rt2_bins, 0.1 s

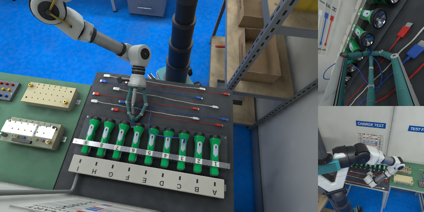R 351 -418 814, 73 -43 -53, -46 27 -85, 3, tips 0 -10 199, 6 4 200, -5 4 199. Base. Camera 668 -429 1594, -39 17 -91, 40 92 0

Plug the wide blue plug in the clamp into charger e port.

0 126 130 131 128 128 128 255 128 128 128 128 128 128 128 128 128 128 128 128
